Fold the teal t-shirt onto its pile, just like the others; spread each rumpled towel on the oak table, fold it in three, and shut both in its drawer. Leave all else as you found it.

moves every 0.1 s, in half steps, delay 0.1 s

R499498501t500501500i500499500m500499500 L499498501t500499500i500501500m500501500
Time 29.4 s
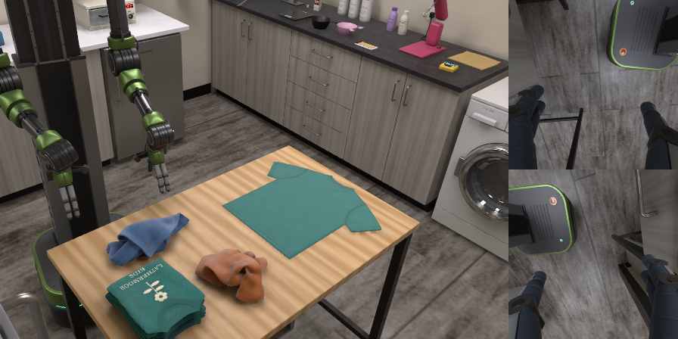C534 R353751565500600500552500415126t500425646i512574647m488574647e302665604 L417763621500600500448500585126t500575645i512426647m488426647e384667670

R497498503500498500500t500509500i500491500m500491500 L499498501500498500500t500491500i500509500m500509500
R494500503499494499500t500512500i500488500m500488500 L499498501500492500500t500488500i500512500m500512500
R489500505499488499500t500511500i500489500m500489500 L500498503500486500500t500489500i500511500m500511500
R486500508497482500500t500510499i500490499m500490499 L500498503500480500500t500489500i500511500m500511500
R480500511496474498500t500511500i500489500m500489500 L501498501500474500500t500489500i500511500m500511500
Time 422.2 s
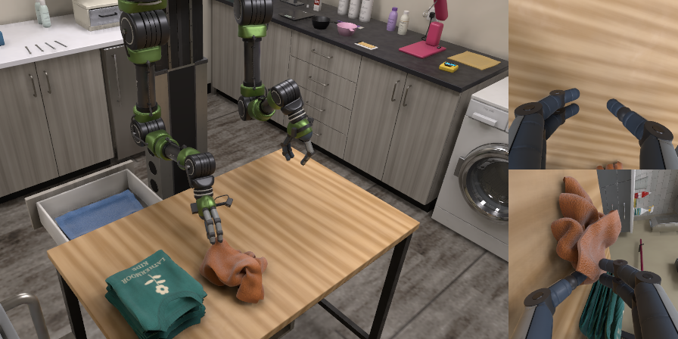C534 R479741514531540414513408462013t500485645i512515646m488514647e411712623 L543720600500600500579500438037t500527646i512473647m488474646e504712678

R499508506t500505500i500496501m500494500
R499508506t500506500i500496501m500492499
Rt500507499i500495500m500491498
R499504503t500502499i500494500m500495498
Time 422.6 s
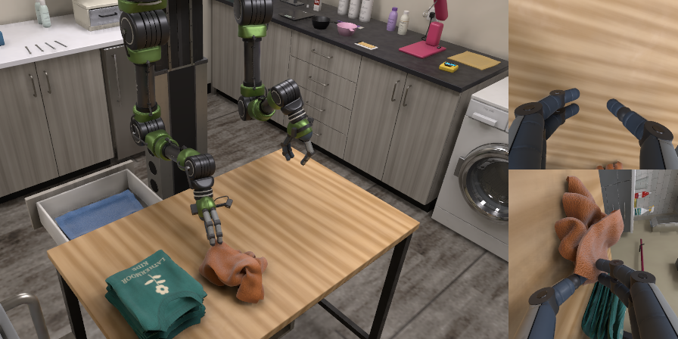C534 R479743515531540414513408462008t500487647i512511647m488513649e411712624 L543720600500600500579500438037t500527646i512473647m488474646e504712678

Ri500494499
Ri500494499
Ri500494499
Ri500494500
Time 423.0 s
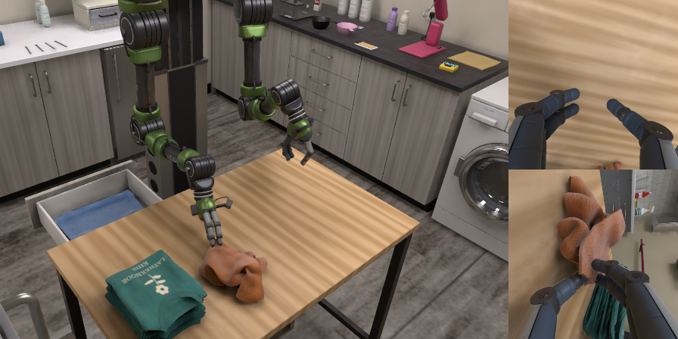C534 R479743515531540414513408462001t500489646i512506647m488508647e411712624 L543720600500600500579500438037t500527646i512473647m488474646e504712678

Rt500512495i500492496m500491496
Rt500524487i500483490m500482491
Rt500532479i500476484m500475486
Rt500530480i500476485
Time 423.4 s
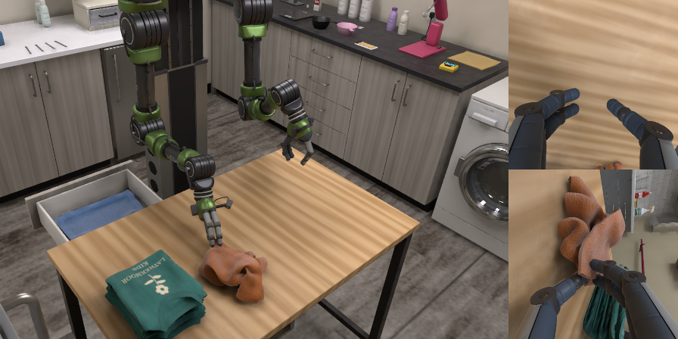C534 R479743515531540414513408462000t500491645i512504647m488505645e411712624 L543720600500600500579500438037t500527646i512473647m488474646e504712678

Rt500529482i500477486m500478488
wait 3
R502492503
R505484504498498501500
R509472506497496499500
R513462506497494499500
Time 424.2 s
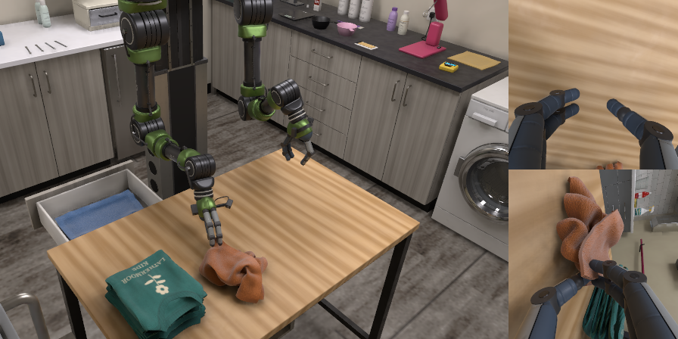C534 R480742515531540414513408462000t500492644i512503646m488504645e411712624 L543720600500600500579500438037t500527646i512473647m488474646e504712678

R517452508497492499500
R523444509496490498500
R526438512496490498500
R529434512496488498500
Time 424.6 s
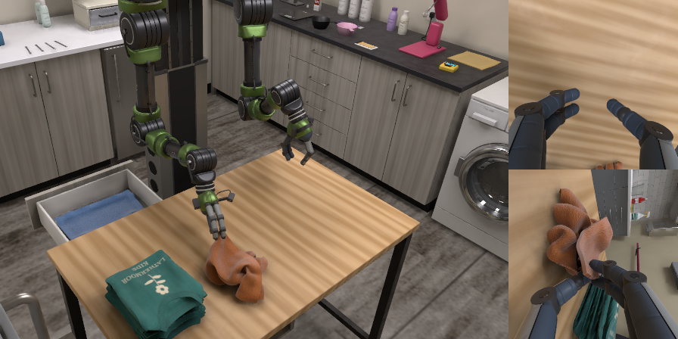C534 R482736516534539414515408464000t500492644i512503646m488504645e411712623 L543720600500600500579500438037t500527646i512473647m488474646e504712678

R530432514494488499500
R534430516493488497500
R535428518493488497500
R539426520493488497500
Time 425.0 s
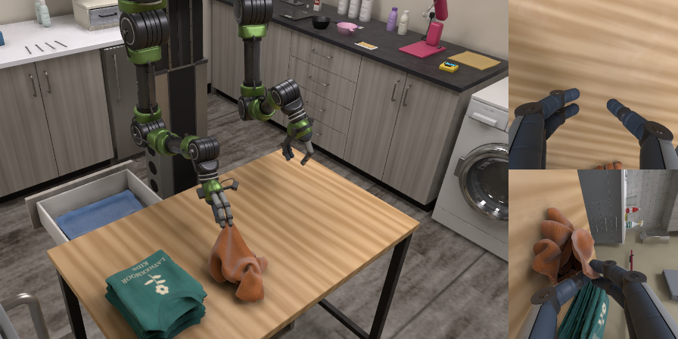C534 R487725518540536416516407468000t500492644i512503646m488504645e412712621 L543720600500600500579500438037t500527646i512473647m488474646e504712678

R541424519493488497500
R543426522494488494500
R546426523494488494500
R547426525494486494500
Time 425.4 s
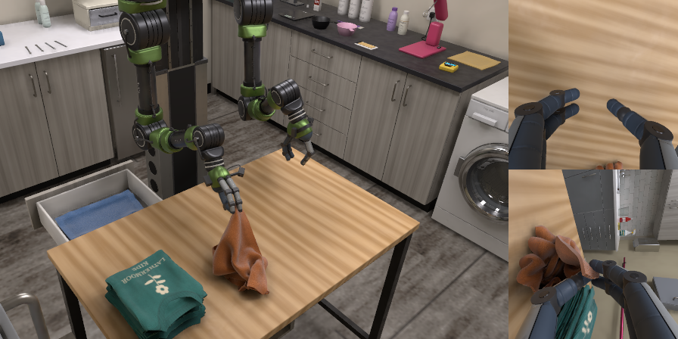C534 R494714521546533417516405472000t500492644i512503646m488504645e415712618 L543720600500600500579500438037t500527646i512473647m488474646e504712678

R548426526493486497500
R550426525493486497500
R551426527492488495500
R552426526492488495500
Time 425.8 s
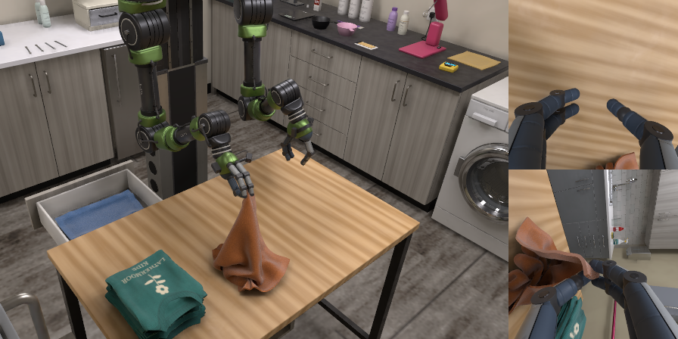C534 R502702525553529420516404476000t500492644i512503646m488504645e419712614 L543720600500600500579500438037t500527646i512473647m488474646e504712678

R552428529494486494500
R552430529494486494500
R552432529495484496500
R552434529495484496500
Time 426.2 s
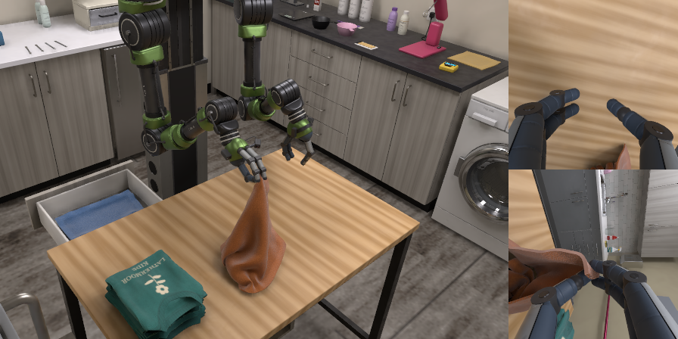C534 R510691529559524423515403481000t500492644i512503646m488504645e425712610 L543720600500600500579500438037t500527646i512473647m488474646e504712678

R553434528495482496500
R553436528494482494500
R553438528494482494500
R552442529497482495500
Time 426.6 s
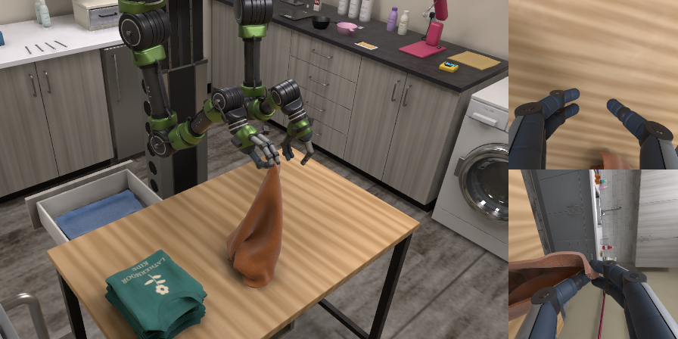C534 R519681533566521428514402484000t500493644i512503646m488504645e432711606 L543720600500600500579500438037t500527646i512473647m488474646e504712678

R549444528497482495500
R548446526497484495500
R544450524495484496500
R540454522495486496500
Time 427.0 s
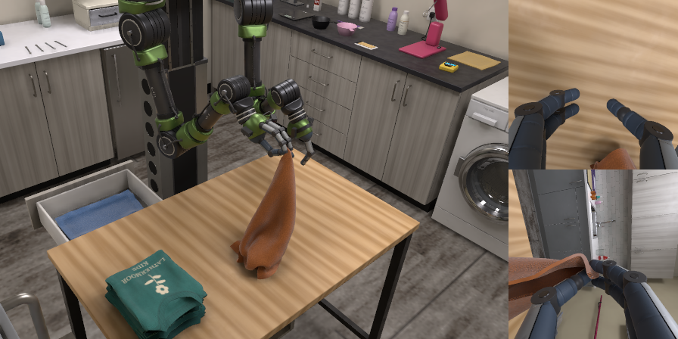C534 R528672537573518434513402488000t500493644i512503646m488504645e440709602 L543720600500600500579500438037t500527646i512473647m488474646e504712678

R535460521495488496500
R531466518498490497500
R524472515498492497500
R519478511499494498500
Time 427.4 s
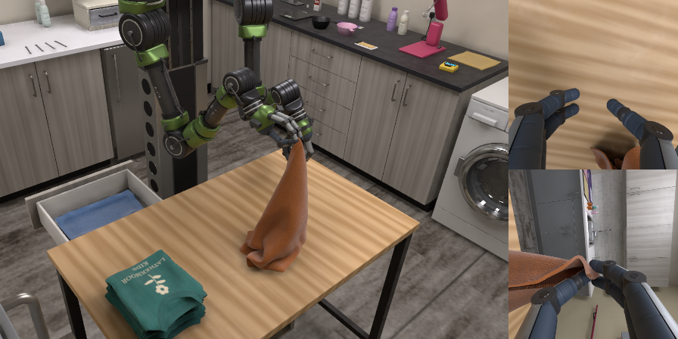C534 R534665540578515439512401491000t500493644i512503646m488504645e445707600 L543720600500600500579500438037t500527646i512473647m488474646e504712678

hold
hold
R499496503
hold
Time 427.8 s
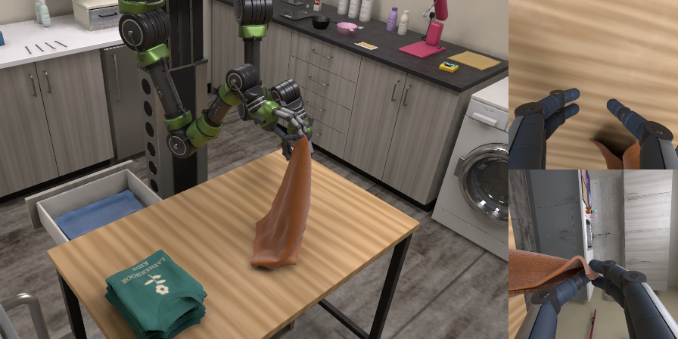C534 R537663542579514441512401491000t500493644i512503646m488504645e448705599 L543720600500600500579500438037t500527646i512473647m488474646e504712678

hold
hold
hold
hold
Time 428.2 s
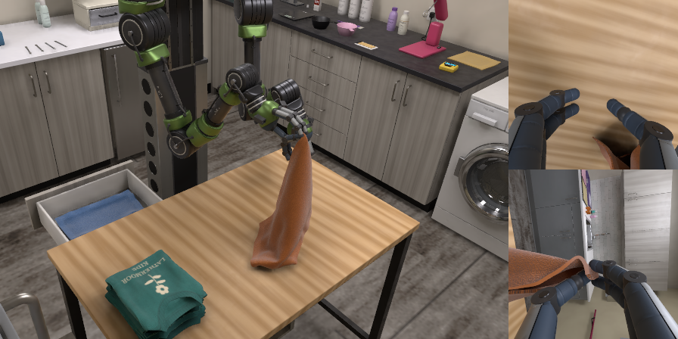C534 R536663542579514441512401491000t500493644i512503646m488504645e448705599 L543720600500600500579500438037t500527646i512473647m488474646e504712678

hold
hold
hold
hold
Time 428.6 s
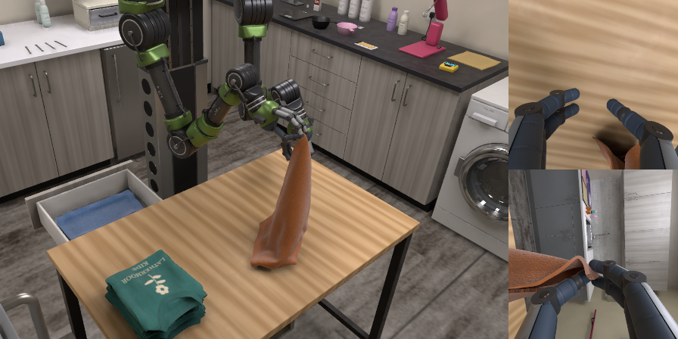C534 R536663542579514441512401491000t500493644i512503646m488504645e448705599 L543720600500600500579500438037t500527646i512473647m488474646e504712678

hold
hold
hold
hold
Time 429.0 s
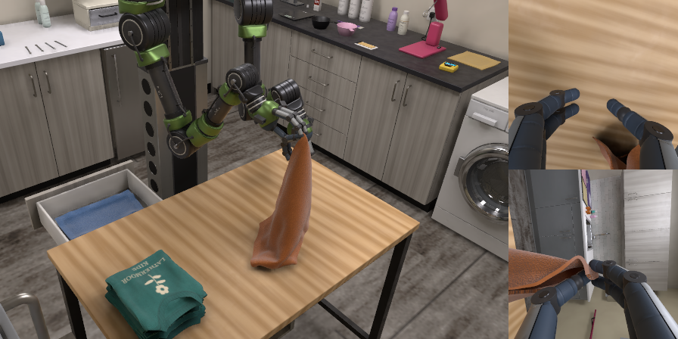C534 R536663542579514441512401491000t500493644i512503646m488504645e448705599 L543720600500600500579500438037t500527646i512473647m488474646e504712678

hold
hold
hold
hold
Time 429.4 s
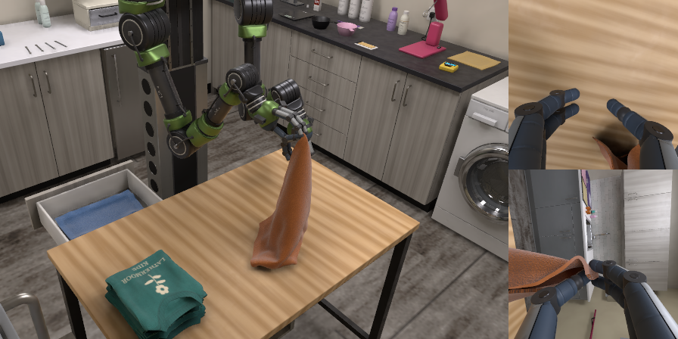C534 R536663542579514441512401491000t500493644i512503646m488504645e448705599 L543720600500600500579500438037t500527646i512473647m488474646e504712678

hold
hold
hold
hold
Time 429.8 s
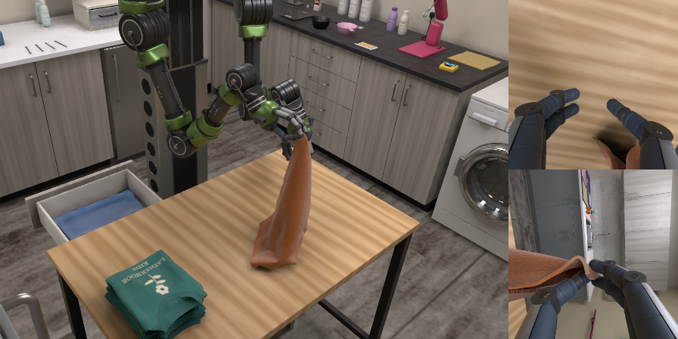C534 R536663542579514441512401491000t500493644i512503646m488504645e448705599 L543720600500600500579500438037t500527646i512473647m488474646e504712678

hold
hold
hold
hold
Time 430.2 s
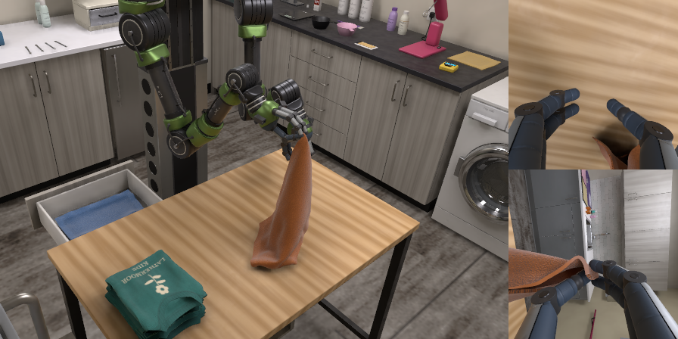C534 R536663542579514441512401491000t500493644i512503646m488504645e448705599 L543720600500600500579500438037t500527646i512473647m488474646e504712678

hold
hold
hold
hold
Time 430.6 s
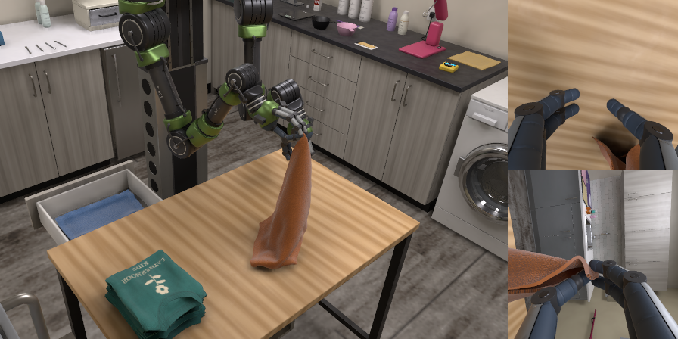C534 R536663542579514441512401491000t500493644i512503646m488504645e448705599 L543720600500600500579500438037t500527646i512473647m488474646e504712678

hold
hold
hold
hold
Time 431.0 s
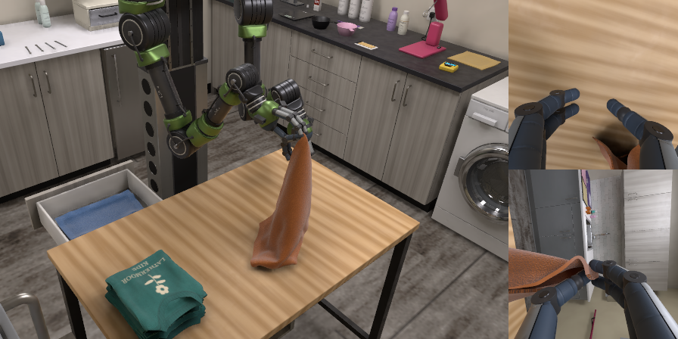C534 R536663542579514441512401491000t500493644i512503646m488504645e448705599 L543720600500600500579500438037t500527646i512473647m488474646e504712678

hold
R498498501504502495500 L497498502496496498500t500506500i500494500m500494500
R497496499511506491500 L496498500490492495500t500510500i500491500m500491500
R496496498519510485500 L493498500481488493500t500509500m500491500
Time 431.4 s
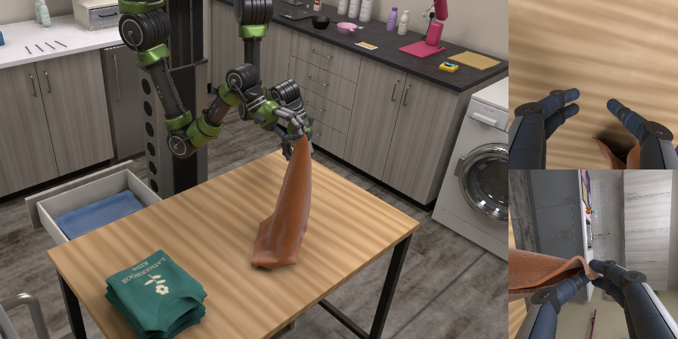C534 R537663542579514441511401491000t500493644i512503646m488504645e448705599 L543720600501600500579500438038t500528646i512473647m488473646e504712678

R495494496525514479500 L491500501476482489500
R496494493530516476500 L490500499472480487500
R495492492531518475500 L489500498470478486500
R495492492533518474500 L489500498470478486500
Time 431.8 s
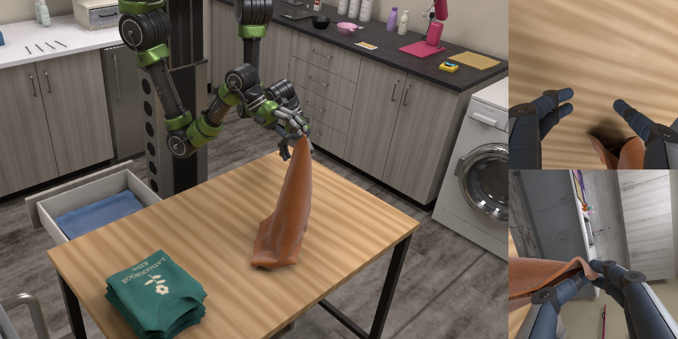C534 R536662541577514437501402479000t500493644i512503646m488504645e448705598 L542720600506599489583489446055t500536646i512465646m488465646e501712684

R496494493533518474500 L488500496468478487500
R496494493533518474500 L486500497468478487500
R496494493533518474500 L486500497467478486500
R495494492533518474500 L486500497469478485500
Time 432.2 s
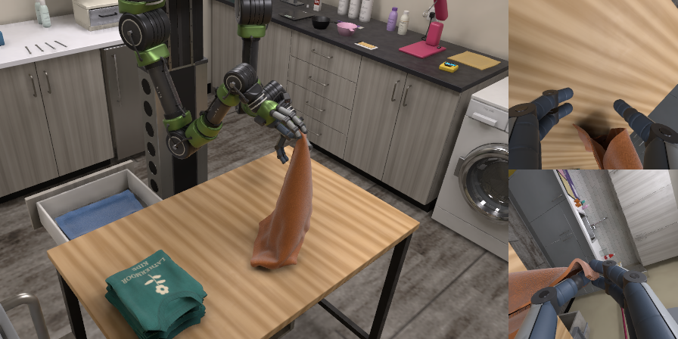C534 R536661539572515433484409462000t500493644i512503646m488504645e448705597 L541720598515595474588475460055t500537646i512465646m488464646e498712694

R495494492535516473500 L485500495470476486500
R495494492534516471500 L485500495470476486500
R496494493532518472500 L486500493468476487500
R496494493532520472500 L487500494468478494500
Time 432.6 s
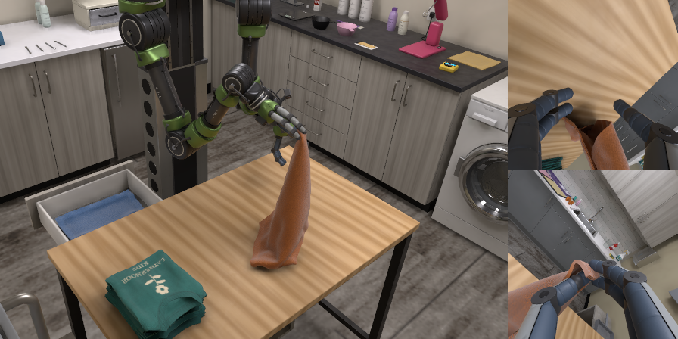C534 R535661538568518429468421449000t500493644i512503646m488504645e448705596 L539720597527588461590462476055t500537646i512465646m488464646e498712701

R496494493529520472500 L487500494466478503500
R496496493528522470500 L487502494466478510500
R496496493527522471500 L487502494465478513500
R496496493525522469500 L486504493465478516500
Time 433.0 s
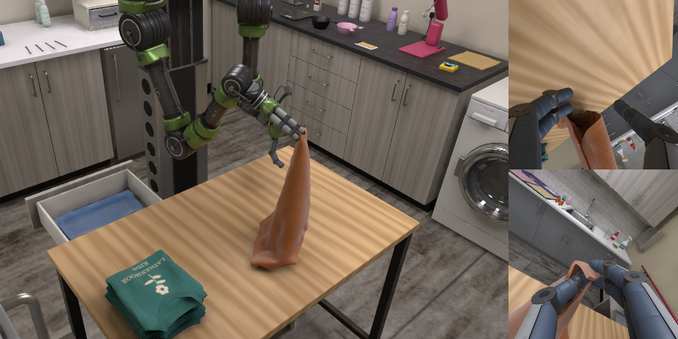C534 R534660536563520425450436441000t500493644i512503646m488504645e447706597 L538720596533580450591459495055t500537646i512465646m488464646e499711706

R496496493525522469500 L486504493465478516500
R496496493525524469500 L486504493464478518500
R496494493525524469500 L486504493464478518500
R496494493525524469500 L485506491464478518500
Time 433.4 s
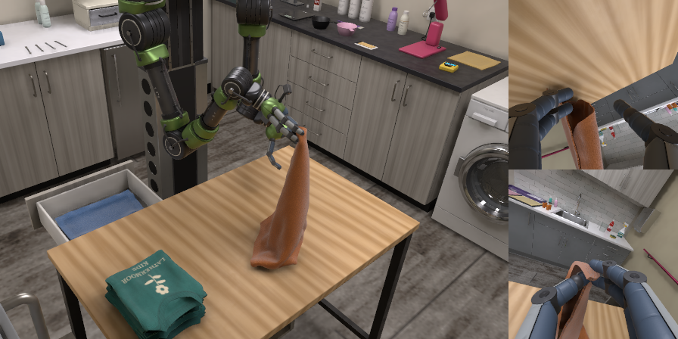C534 R534660534556522420434454441000t500493644i512503646m488504645e445706598 L536721594533572439594468513055t500537646i512465646m488464646e499711708

R496496493525522469500 L485506491466478517500
R496496493527522468500 L485506491466478517500
R496496493527522471500 L484506489466478517500
R494496494525522472500 L484506489468478516500
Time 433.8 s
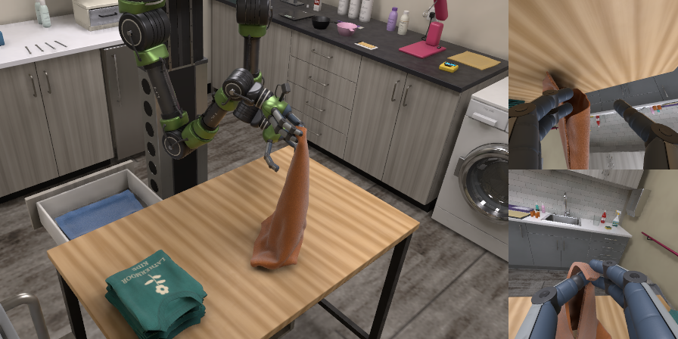C534 R533659533550525417420475445000t500493644i512503646m488503645e444707599 L533721592535563430594481530055t500537646i512465646m488464646e500710710

R495496496522520474500 L485506491469480515500
R495498496519516478500 L487506491474484512500
R498498497515512483500 L490504495480488510500
R497496499510508489500
